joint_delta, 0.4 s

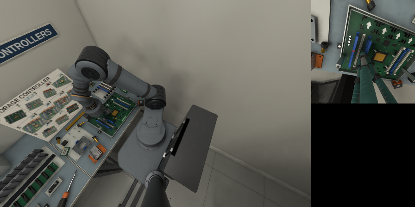R joints 68 -98 38 109 -8 37 -41, 430 37 47, 0 1 -100, 87 -49 0, 13. Torso joints 794. Base. Camera -28 110 755, 25 -44 -86, -87 -49 0

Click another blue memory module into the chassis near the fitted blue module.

R499503538494512466504495 B500500500
